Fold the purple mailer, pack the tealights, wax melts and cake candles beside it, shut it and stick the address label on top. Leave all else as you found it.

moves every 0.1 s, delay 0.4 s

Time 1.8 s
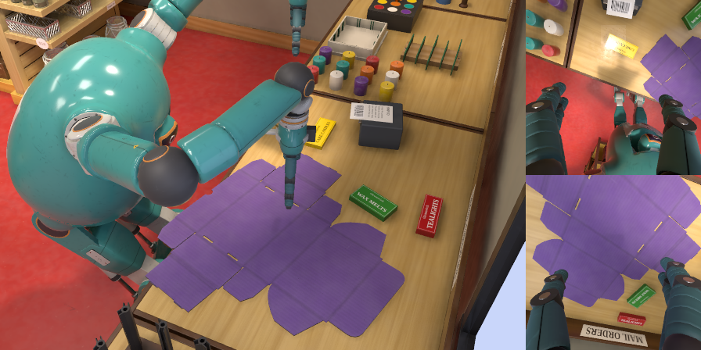C544 R514692448500600499509501600126t500425646i512574647m488574647e463642395 L520664547499600500492500400126t500575645i512426647m488426647e480627607

hold
B499501496
B497502485
B495504471
B492506457
B490508446
B489510436
B488511430
B487512427
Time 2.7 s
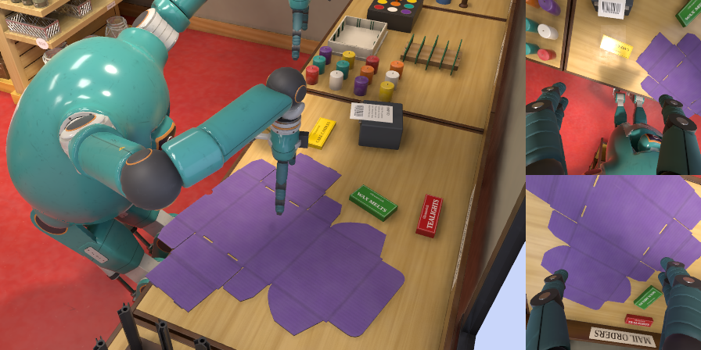C544 R506693441500600499517501599126t500425646i512574647m488574647e451642392 L521664539499600500484500401126t500575645i512426647m488426647e486627602

B487511428
B488510432
B489510438
B490509447
B492506459
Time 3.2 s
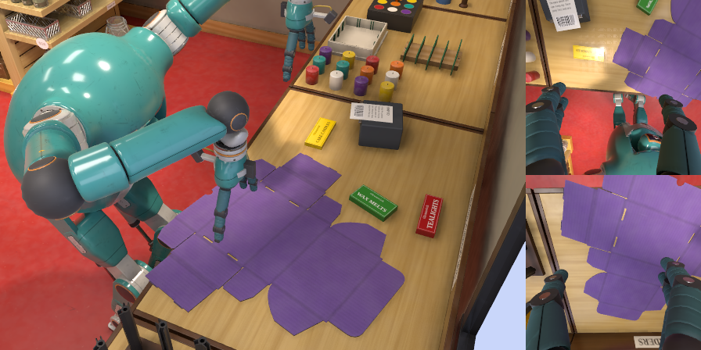C544 R478692423500600499542501591126t500425646i512574647m488574647e412642389 L518663513499600500459500409126t500575645i512426647m488426647e500627583

B495504472
B498502486
hold
hold
hold
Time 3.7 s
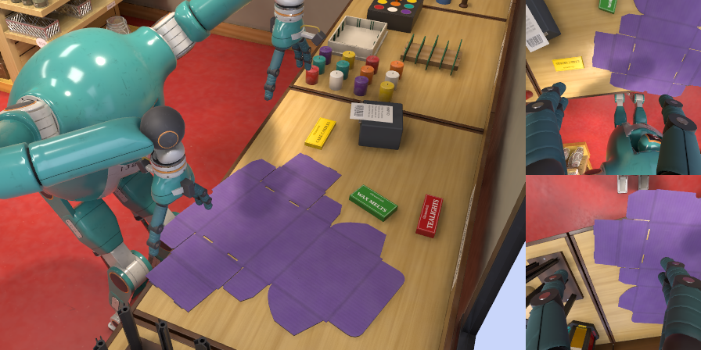C544 R456692414500600499558501582126t500425646i512574647m488574647e385642393 L512663496500600500443500418126t500575645i512426647m488426647e507627568

hold
R500499500 L500499500
R500493500e501501498 L500493500e506504498
R500483501500500499500e501499497 L499483501500500499500e509503496
R500476501e501492498 L499476501499500499500e507497495
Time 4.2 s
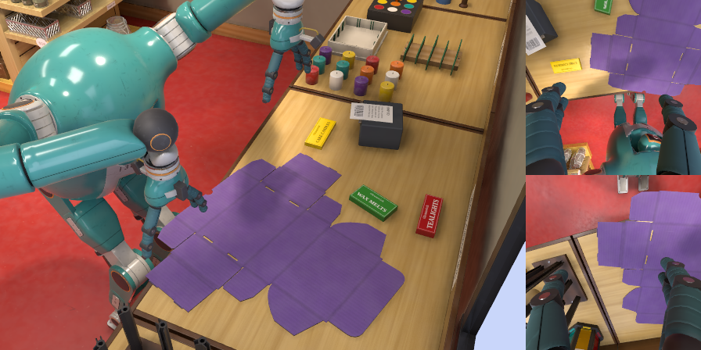C544 R456692414500600499558501581126t500425646i512574647m488574647e385642394 L512663496499600500442500418126t500575645i512426647m488426647e507627567

R499471500499500499500e502488500 L498471501e504492493
R499473500e501486502 L499473501500500499500e501489494
R500479501e500486502 L499479500e500488496
R500480500e500483503 L499480500e498486497
R500480500e499482504 L500480500e497484498
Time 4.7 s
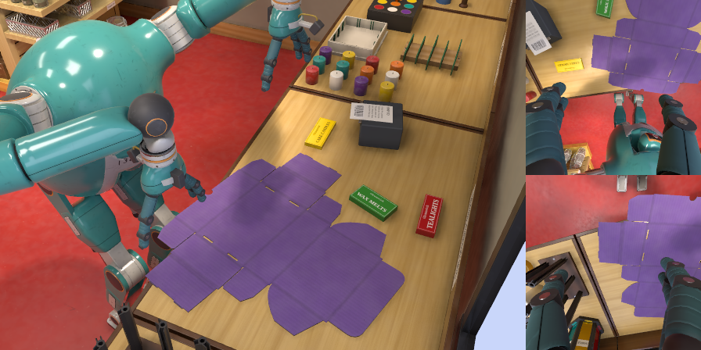C544 R455682414501600499558501581126t500425646i512574647m488574647e385639393 L511653496500600499442499418126t500575645i512426647m488426647e510626565

R500482500e499483505 L501482500e496485498
R501485500e499485506 L501485499e495486498
R501493499501500501500e499488506 L502493499501500501500e494488499
R501502499e501498503 L503502498501500502500
R501506499e503505500 L503506498
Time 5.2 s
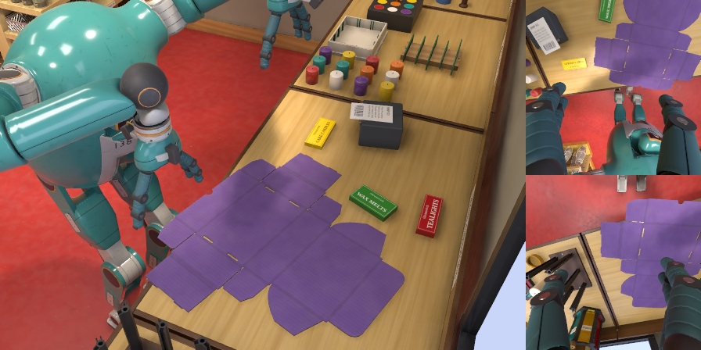C544 R455670414501600498558501581126t500425646i512574647m488574647e385630395 L511641496501600499442500418126t500575645i512426647m488426647e508618563

R501503500500500501500
R500496500
hold
hold
L499499499
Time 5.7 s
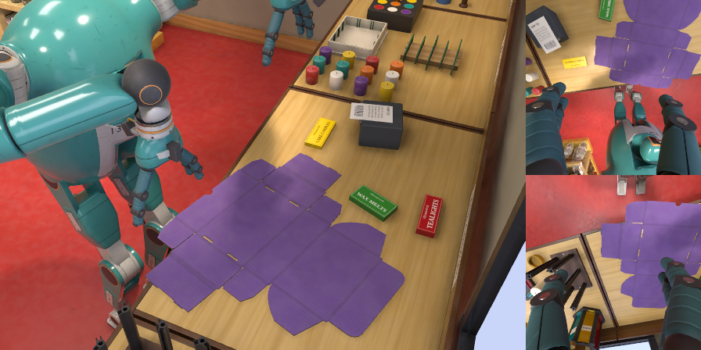C544 R456670414499600500558501581126t500425646i512574647m488574647e386629397 L512641495499600501442500418126t500575645i512426647m488426647e507615562

L498502497499500502500
L495505494498499504500
L492509491496499506500
L489512488495498509500
L486514485494497512500
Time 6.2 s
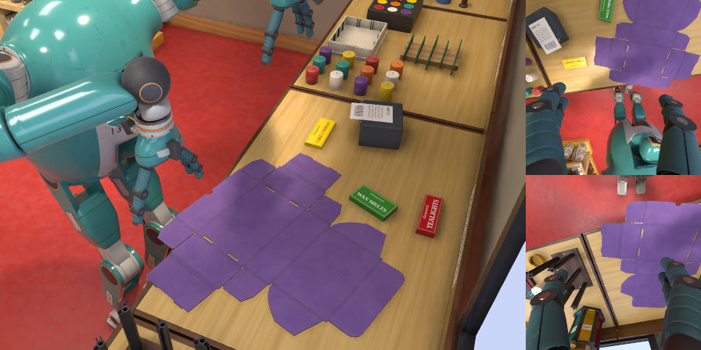C544 R456669414499600499558501581126t500425646i512574647m488574647e386628397 L511641495498600500442499418126t500575645i512426647m488426647e507615562

L483514481493496514500
L479515479492495517500
L476515478492494520500
L475513477492492523500
L473510475492490526500
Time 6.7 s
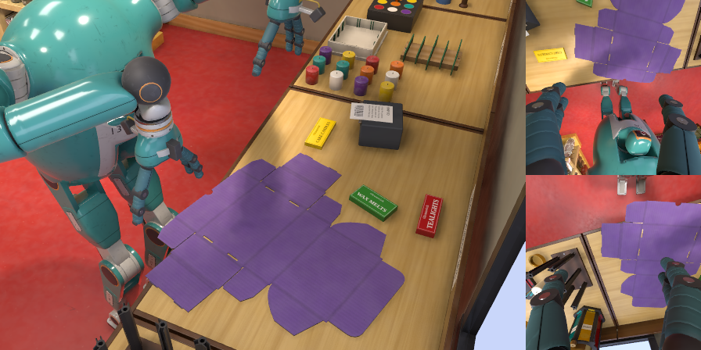C544 R456669414499600499558501581126t500425646i512574647m488574647e386628397 L504647488480597490448481417126t500575645i512426647m488426647e510622561

L473506474493488530500
L474501473494486533500
L479496474495484536500e504531504
L484491474496483540500e503533506
L493487475499481543500e502537506
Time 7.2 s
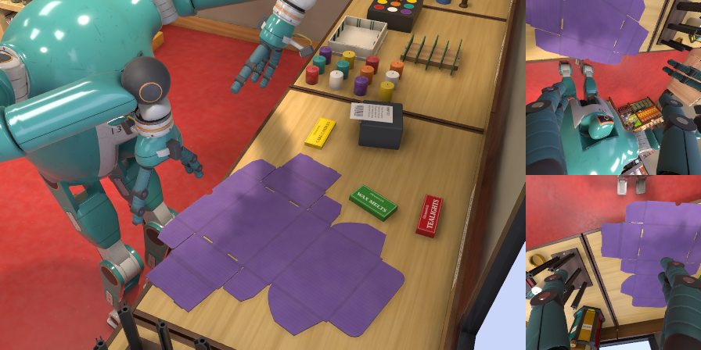C544 R456669414499600499558501581126t500425646i512574647m488574647e386628397 L489653474442576471479452415126t500575645i512426647m488426647e513635560

L505486475502479547500
L518486477504479549500
L531491480507479552500
L542500481509479555500
L549512482511480555500
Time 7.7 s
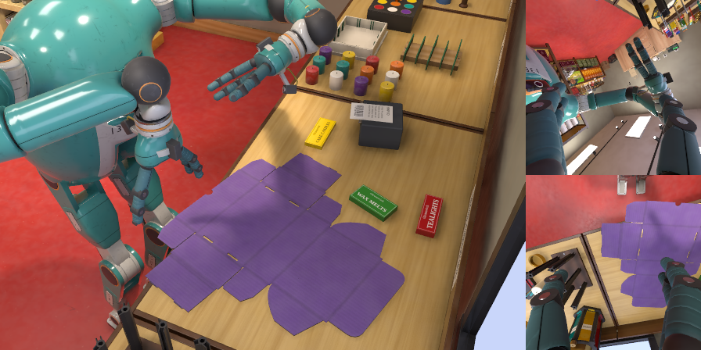C544 R456669414499600499558501581126t500425646i512574647m488574647e386628397 L482646459419518444546461420126t500575645i512426647m488426647e514655563

L549526482514482554500
L545539482516484552500
L537551483518485550500
L529561483519486548500
L520561484519487541500
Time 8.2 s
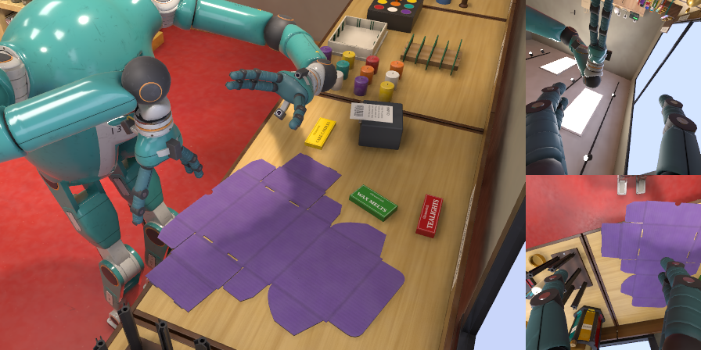C544 R456669414499600499558501581126t500425646i512574647m488574647e385628397 L506648447458467416572545447126t500575645i512426647m488426647e510677568

L511552483520488529500
L503536481521489515500
L498518479522491500500e509480483
L496505481523492488500
L495498486525494481500
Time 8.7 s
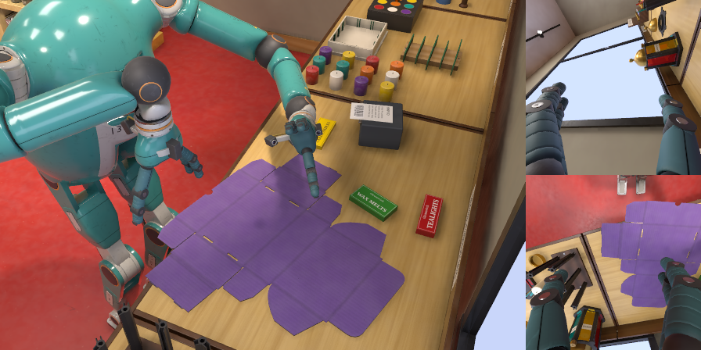C544 R456669414499600499558501581126t500425646i512574647m488574647e385628397 L521679437503487401520597488126t500575645i512426647m488426647e506689569

L498495493525495479500e512455481
L500495500526496479500e509457483
L502496506526496479500e507459484
L507497513527495479500e505460486
L514499520529495481500e502463488
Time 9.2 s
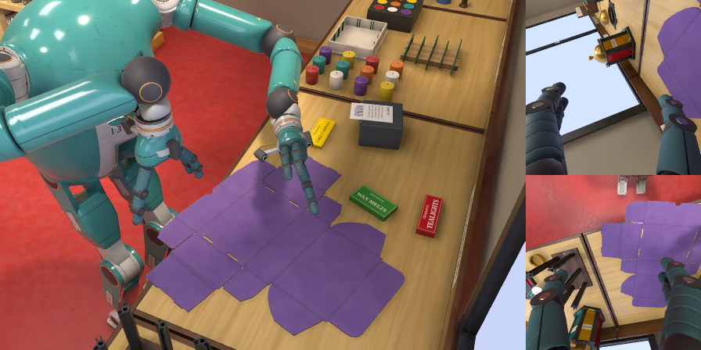C544 R456669414499600499558501581126t500425646i512574647m488574647e385628397 L519684429520526406539587532126t500575645i512426647m488426647e511672559

L520506527531496486500e500471491
L523514531531497492500e499482493
L520520531529500499500e499492495
L515521528525503503500e499498496
L509520526522505506500e500501497
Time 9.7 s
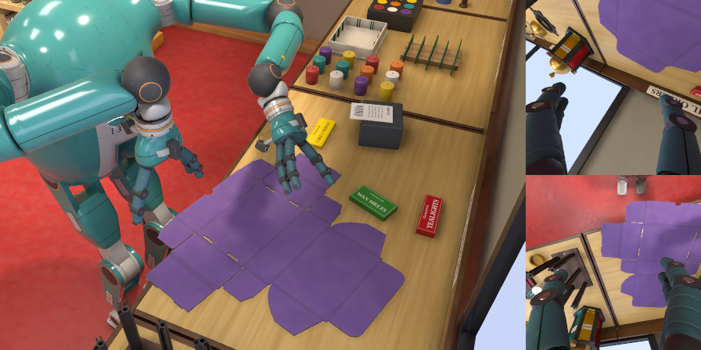C544 R455669414500600499558501581126t500425646i512574647m488574647e385628397 L525685438542559431559540570126t500575645i512426647m488426647e513653553

L505519524520506508500e500502497
L501516522517507510500e500502497
L498512519514508510500e499502498
L496511518512508510500e499502498
L495509516511508510500e499502498
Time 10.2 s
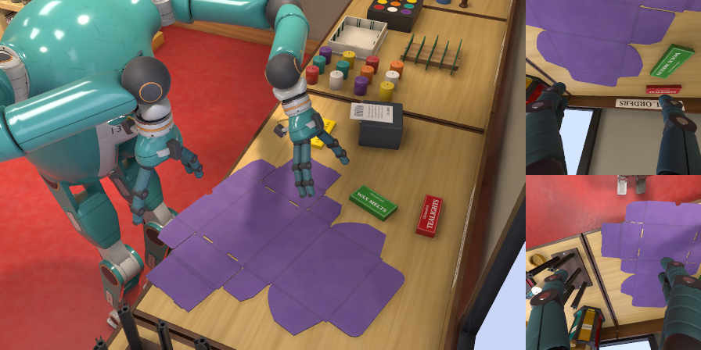C544 R456669414499600499558501581126t500425646i512574647m488574647e386628397 L532697454534586462564508577126t500575645i512426647m488426647e513651551

L494507514509508510500
L494505511507508509500
L494503509505507508500
L494503507504506507500
L496502506503505505500
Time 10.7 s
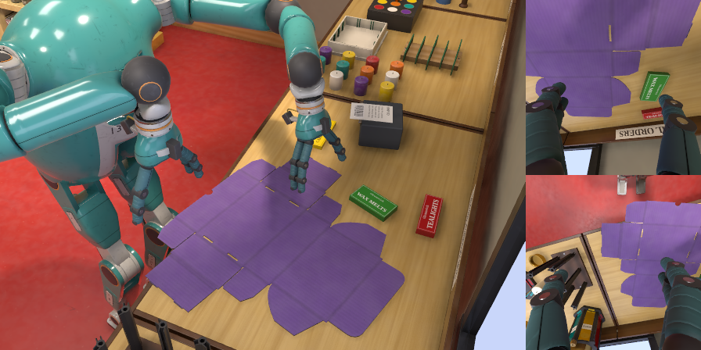C544 R456669414499600499558501581126t500425646i512574647m488574647e385628397 L530702464512597479574505567126t500575645i512426647m488426647e513653550

L497501504502504504500
L498500503501502503500
L499500502
L500500501
hold
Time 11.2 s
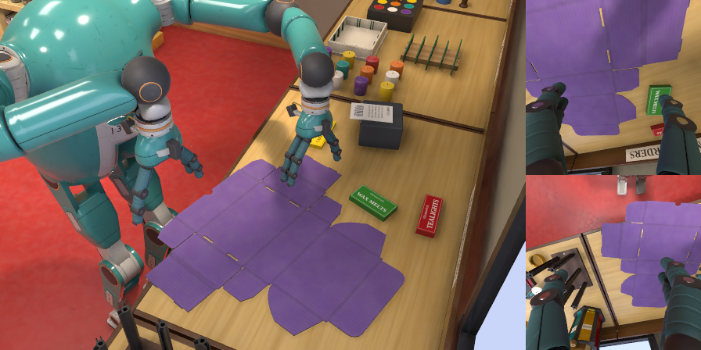C544 R456669414499600499558501581126t500425646i512574647m488574647e385628397 L527703468499599485580509559126t500575645i512426647m488426647e512653550

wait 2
R501501502501499500500
R502503505503497499500
R503505508504495498500
R503507511506493498500e499502499
R504508515508491498500e499503499
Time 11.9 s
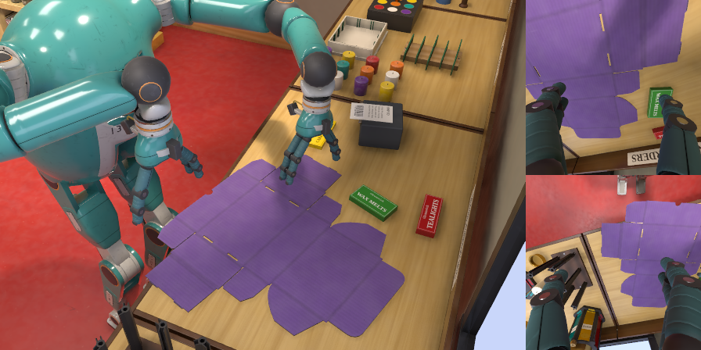C544 R456669414499600500558500582126t500425646i512574647m488574647e386628397 L526703468498599485580510558126t500575645i512426647m488426647e512653550

R506509518510489497500e500504499
R507510522511487495500e500504499
R507512525513486494500e499507498
R507510528515486492500e498507498
R508509530516485491500e498508498
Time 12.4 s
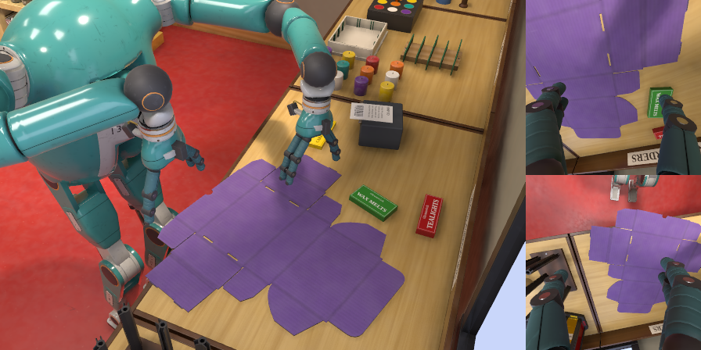C544 R458673422503599513545487589126t500425646i512574647m488574647e385630396 L526703468498599485581510558126t500575645i512426647m488426647e512653550

R508508532517485489500e499508498
R510507534518486487500e498510497
R511504533519488485500e497510497
R512501533519489483500e498510498
R513498530519492481500e496511498
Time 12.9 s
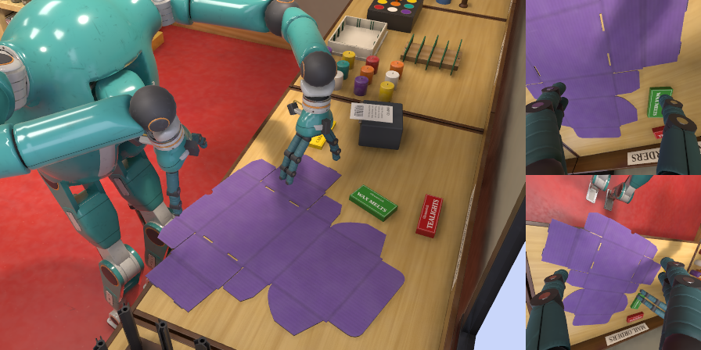C544 R463678438511590541514457589126t500425646i512574647m488574647e385634395 L526703468498599485580510558126t500575645i512426647m488426647e512653550

R515497527519495480500e496513497
R518496523518498479500e496513497
R520496517515502478500e496513498
R522496510513506478500e495513498
R523501502511511479500e495514498
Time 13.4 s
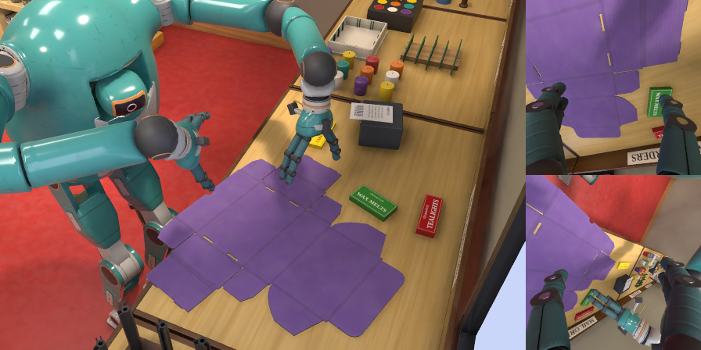C544 R471678456527564572480430569126t500425646i512574647m488574647e383640394 L526703468498599485581510558126t500575645i512426647m488426647e512653550

R525507494507515481500e494515497
R525511486503518484500e494514498
R522521481499520488500e495514499
R516528485493519492500e498509500
R506534506487512497500e510499502
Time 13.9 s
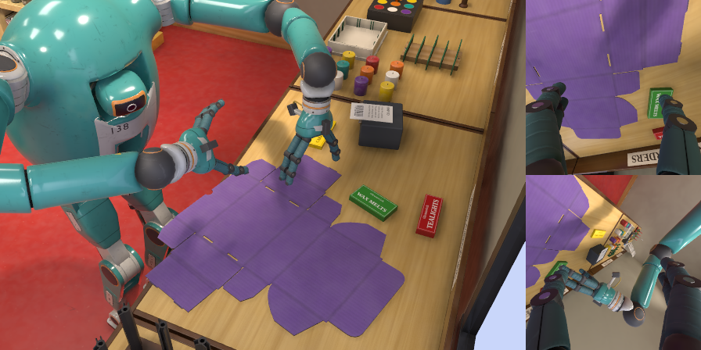C544 R484677460556531577459429558126t500425646i512574647m488574647e381647393 L526703468498599485581510558126t500575645i512426647m488426647e512653550

R502530522481507500500e521487505
R513511508478510498500e521484506
R527489481478516494500e515487505
R533475462480520492500e511492504
R530470456480521495500e509495503
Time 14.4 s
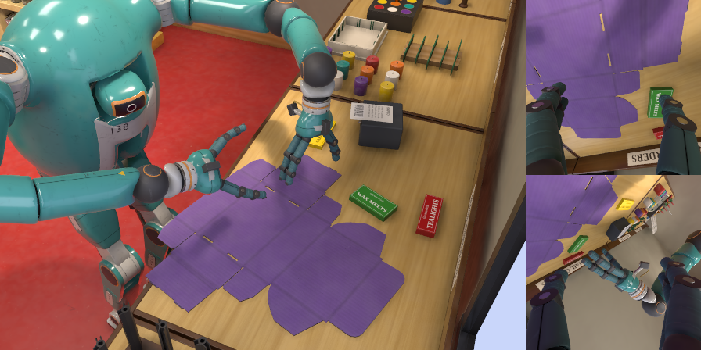C544 R492691459578532554469446578126t500425646i512574647m488574647e385649393 L526704468498599486580510558126t500575645i512426647m488426647e512654550

R523472456480520499500e508496503
R514476458480519502500e508496503
R505478461481518505500e508496503
R498482464483516509500e508497503
R493485468484514512500e508496504
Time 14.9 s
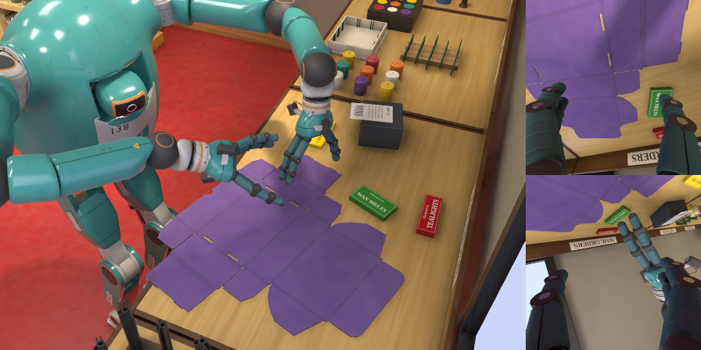C544 R507680440592538509497483598126t500425646i512574647m488574647e391644396 L526703468498599485581510558126t500575645i512426647m488426647e512653550

R488487473486512514500e508496504
R483489478487510516500e507496503
R479495481490508519500e507498503
R478506484497508522500e508500504
R481525488508508523500e509504504
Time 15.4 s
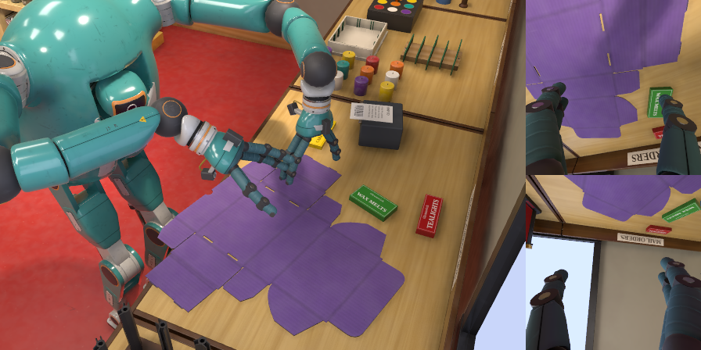C544 R505671420581551471524516596126t500425646i512574647m488574647e395642397 L526703468498599485581510558126t500575645i512426647m488426647e512653550

R486538493515509521500e509509503
R489540498518510517500e509510503
R489534502518509515500e507509503
R489530505517508513500e506509503
R490525506516507511500e505508502
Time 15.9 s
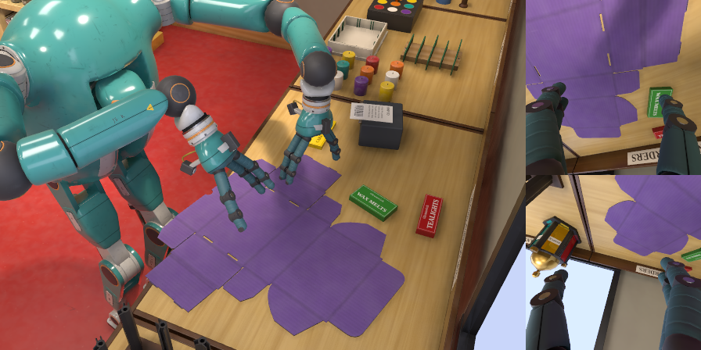C544 R494680413551579464529523593126t500425646i512574647m488574647e399643399 L526704468498599486580510558126t500575645i512426647m488426647e512653550

R491521507514506510500e505507502
R492518507513506509500e505507502
R494513506511505508500e504505502
R495511506509504507500e503505502
R496508506508503505500e502504501
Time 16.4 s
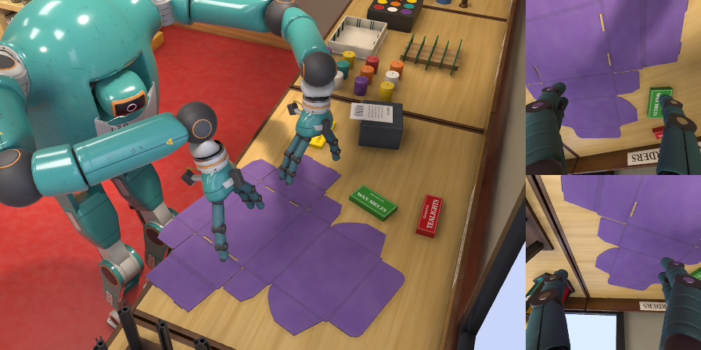C544 R488696416526596487540501592126t500425646i512574647m488574647e402648400 L526704468498599486580510558126t500575645i512426647m488426647e512653550

R497506504506502503500
R497505502504502502500
R499502502502501501500
hold
R500500500
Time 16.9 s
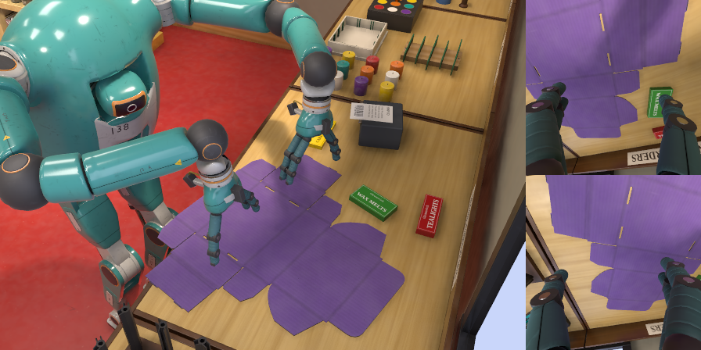C544 R485702419515599502547491588126t500425646i512574647m488574647e404651401 L526703468498599485580510558126t500575645i512426647m488426647e513653550

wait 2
R500517500500500501500 L500517500
R500533500 L500534500500501500500
R500537500 L500537500
R500529500 L501529499
R500527500 L499528500
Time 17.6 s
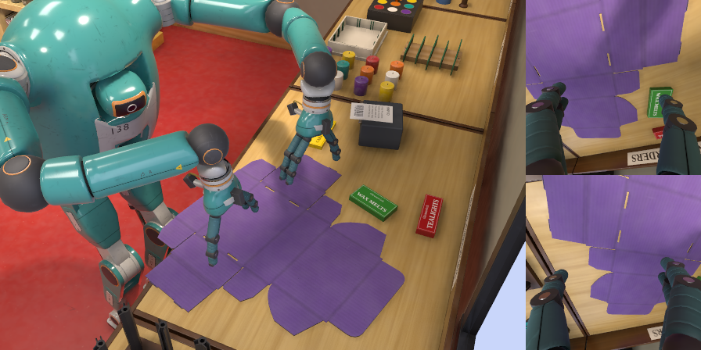C544 R485703420515599504547489587126t500425646i512574647m488574647e404652401 L526704468498599485580510558126t500575645i512426647m488426647e512655550

R500526500 L499526500
R500516500 L500516500
L501505500
R499500500
hold
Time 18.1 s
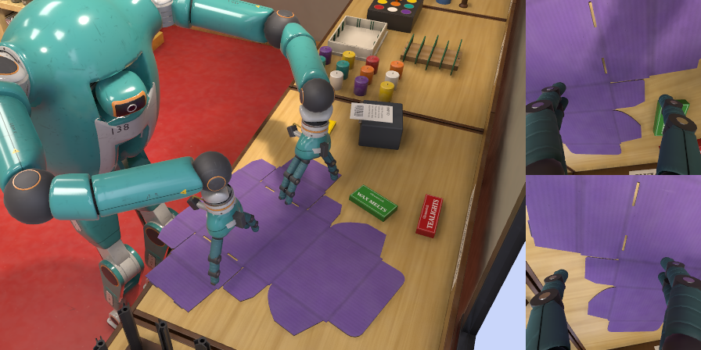C544 R485721420514599504548490587126t500425646i512574647m488574647e404661402 L526722468498599486581510558126t500575645i512426647m488426647e511664550

R500501500 L500501500
R502505500 L500506500
R502510501 L500510500
R502513501 L501512499500499500500
R503513500e502503502 L501512499
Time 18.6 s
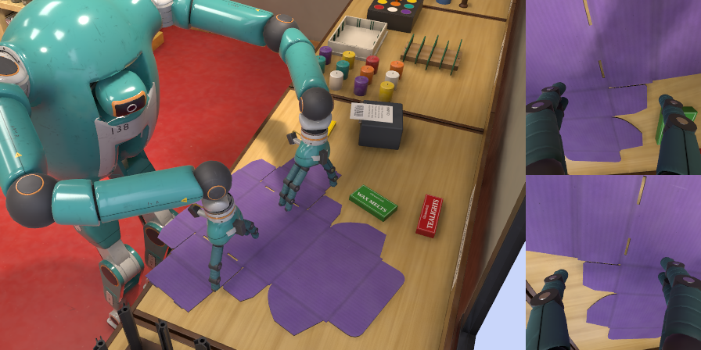C544 R485724420514599504548490587126t500425646i512574647m488574647e404662402 L526725468498599485581510558126t500575645i512426647m488426647e511665550

R503512500500500499500 L501513500
R503511500 L501512500
R501507500 L500507500
R500503500
R500503500
